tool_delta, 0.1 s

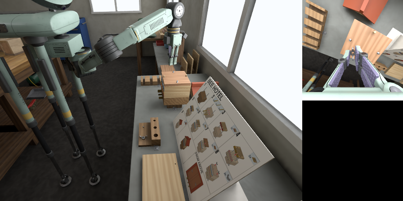R 107 306 842, 0 100 0, 46 0 -89, 13. Base. Camera 568, -1 56 83, 100 2 0

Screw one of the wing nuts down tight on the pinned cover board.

R515491497500501498487 B500500500
